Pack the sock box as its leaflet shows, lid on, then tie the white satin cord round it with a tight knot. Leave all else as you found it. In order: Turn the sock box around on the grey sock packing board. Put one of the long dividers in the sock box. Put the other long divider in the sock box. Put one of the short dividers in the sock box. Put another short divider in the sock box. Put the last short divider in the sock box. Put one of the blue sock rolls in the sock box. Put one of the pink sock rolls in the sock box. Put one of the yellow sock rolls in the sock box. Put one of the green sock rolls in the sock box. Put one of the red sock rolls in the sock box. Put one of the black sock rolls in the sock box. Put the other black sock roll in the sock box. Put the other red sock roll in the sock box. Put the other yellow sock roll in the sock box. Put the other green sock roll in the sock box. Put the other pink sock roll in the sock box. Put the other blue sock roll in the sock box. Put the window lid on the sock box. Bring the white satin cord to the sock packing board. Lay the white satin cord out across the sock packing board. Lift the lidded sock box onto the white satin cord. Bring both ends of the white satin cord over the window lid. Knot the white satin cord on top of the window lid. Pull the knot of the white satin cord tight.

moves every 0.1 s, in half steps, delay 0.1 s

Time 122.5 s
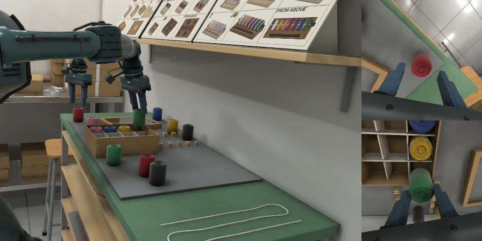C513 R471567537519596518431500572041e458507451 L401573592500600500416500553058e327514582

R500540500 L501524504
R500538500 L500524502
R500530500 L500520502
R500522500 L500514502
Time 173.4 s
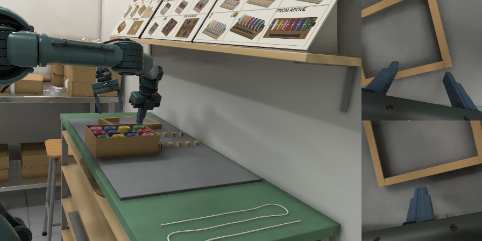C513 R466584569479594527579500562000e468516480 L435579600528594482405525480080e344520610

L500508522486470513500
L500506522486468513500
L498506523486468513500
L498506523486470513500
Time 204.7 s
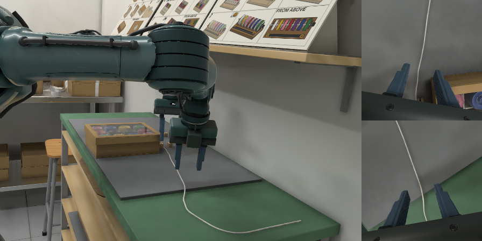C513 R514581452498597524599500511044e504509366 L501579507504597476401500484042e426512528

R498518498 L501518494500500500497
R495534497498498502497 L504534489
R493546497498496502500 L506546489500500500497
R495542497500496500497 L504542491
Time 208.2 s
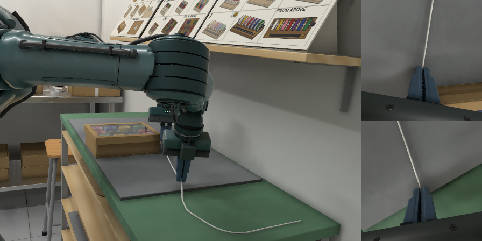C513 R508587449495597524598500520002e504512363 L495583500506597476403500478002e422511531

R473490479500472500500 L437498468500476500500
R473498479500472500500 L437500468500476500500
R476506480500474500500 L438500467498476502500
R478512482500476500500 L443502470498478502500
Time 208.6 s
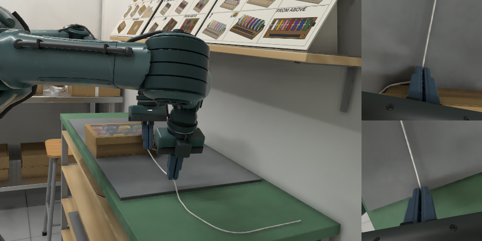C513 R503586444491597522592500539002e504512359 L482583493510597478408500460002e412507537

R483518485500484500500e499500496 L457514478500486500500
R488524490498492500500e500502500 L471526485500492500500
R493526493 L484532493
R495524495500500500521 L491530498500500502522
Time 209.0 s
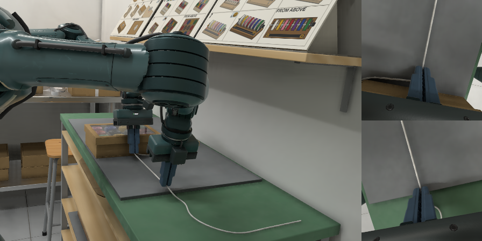C513 R500590442489597521589500547002e503512358 L475586489511597478411500454002e409507539

R499514496 L496518501
L500506500500500500500
L502500500e505494497
hold
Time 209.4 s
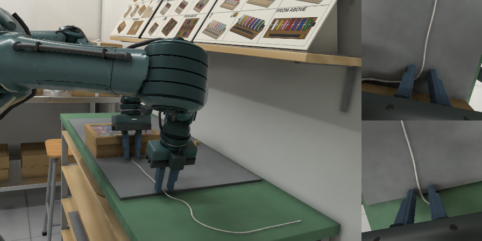C513 R500593441489597521589500546023e503514358 L475590489511597478411500454024e409509539

hold
hold
hold
R500488500 L500486500
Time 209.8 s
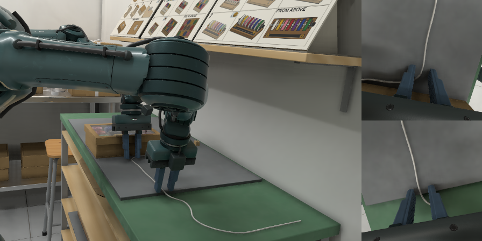C513 R500593441489597521589500546023e503513358 L475590489511597478411500454024e410508539

R498474502500500500497 L500470502
R494456511 L497442507
R487444527500500502500 L493422516498500500509
R472456554502498502497 L481418536498500498500
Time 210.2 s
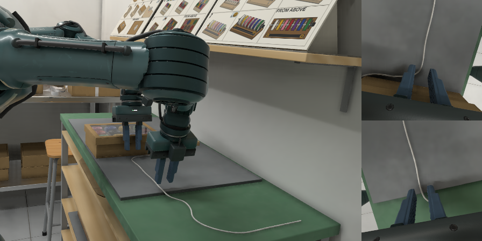C513 R498584444488597522589500546020e504510359 L474578491511597478411500454024e406504540

R461476579505498503500 L471430559496498499539
R453488591505500503497 L461456579496498499500
R455490591505500503500 L452484589496500499539e415504523
R455488593504500501497 L447498594495500497500e412514519
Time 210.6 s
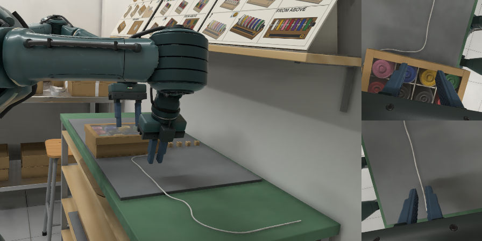C513 R490580460487596524588501547014e504510370 L467568504513596476412500453055e394502544

R455488593504500501500 L450500596495500497500e417518514
R453488591505498503497 L450502598496500499500e428520508
R454490589507498503500 L450504596496500499500e433518503
R459490582507500503497 L454512587496500499500e447516500
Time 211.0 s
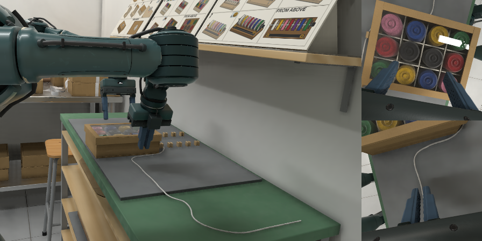C513 R480578479484595527588501548007e502510389 L456568525515595472412500453080e376505547

R464490574 L460520575496498499500
R474492554 L472522553
R484496532502500500500 L483520530
R494498513 L494512511
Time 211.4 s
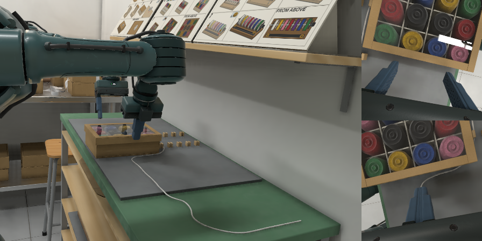C513 R473576494484594529588501547000e496511404 L449572539516594470412499452080e366509547

L499504504500500500500
hold
L500500500
R500502500 L500502500
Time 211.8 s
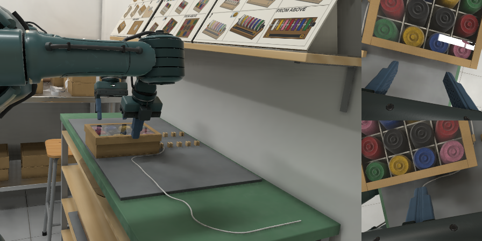C513 R473576494484594530588500547000e496511404 L448573540516594469412499452080e366509547

R498512500 L502514498
R495526503 L505528495
R491544506 L507544493502502500500
R489554506502498500500 L509554492
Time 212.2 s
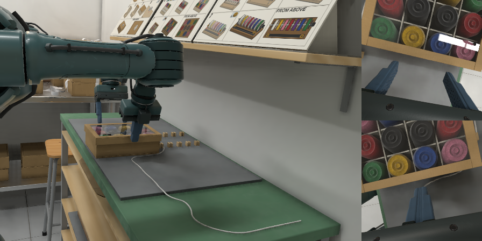C513 R472581495484594530588500548000e495514405 L449579539516594470412500453080e368510548

R489546508 L510550490
R492532510 L510536490500500498500
R491516514 L509518486
R491506516 L507506484
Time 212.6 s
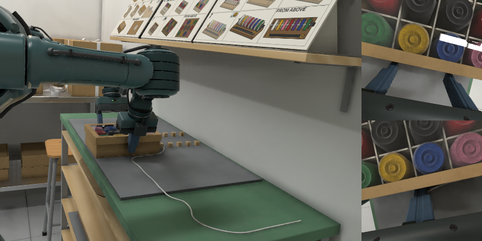C513 R470589497484594530588500548000e494518408 L451587536516594470412500453080e371512548

R493500514 L509500484
R491498514 L509500484
R489498514 L509498484
R489496514
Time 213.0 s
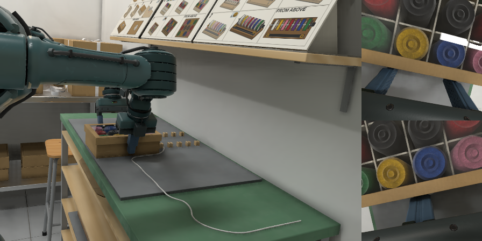C513 R470589498485595529588500548000e492519410 L452587536515595472412500453080e372512548

hold
hold
R485494517 L510498480
R484494522 L512496477
R484484522 L512486477
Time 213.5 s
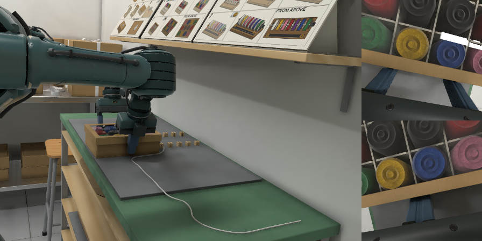C513 R470589498485595528588500548000e492518410 L452587536515595472412500453080e372512548

R483470520 L512472477e504488499
R483458518 L513462475
R484454513 L515458471
R489458498 L522462455
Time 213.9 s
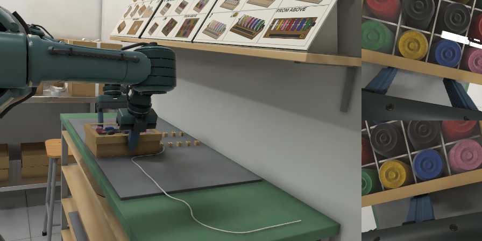C513 R470585498486595527588500548000e493515410 L452582535515595473412500453080e371510548

R496468478e520480466 L530470437
R505480462e526484448 L537482419
R509486451 L543490410493502495500
R510492447 L544494404
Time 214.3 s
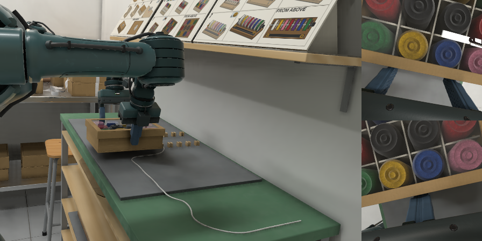C513 R474581488486595527588499547000e498511399 L456578526514595473412500453080e376508548

R512490447 L546492403
R512492447 L544492404e556490493
R511492445 L546492403e559488490
R510494447507500507500 L544492404e561490488
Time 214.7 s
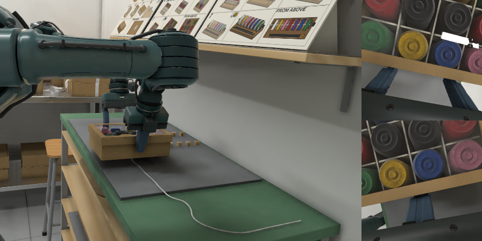C513 R481580473486595527588499547000e503510383 L463578511514595473411500454080e387506546

R510494447 L544492404
R512492447509498504500 L546492405493500493500
R512492447 L546492405
R512494447 L546492405493500493500
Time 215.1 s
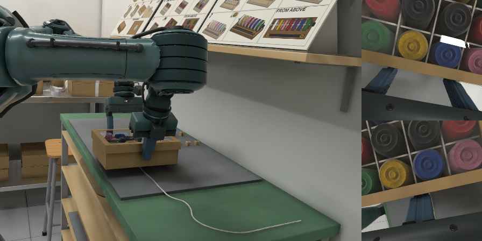C513 R488580457486595527589500546000e504510366 L469579495513595473411500455080e400505543

R509494451 L543494410
R502498469 L536498426e550496476
R494502491e497502476 L528500446
R487500509
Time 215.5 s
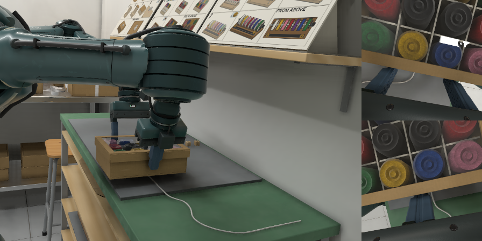C513 R492581445486595528589500546000e503511356 L474579483513596473411500455080e408504539

R483496518 L515492473
hold
hold
hold
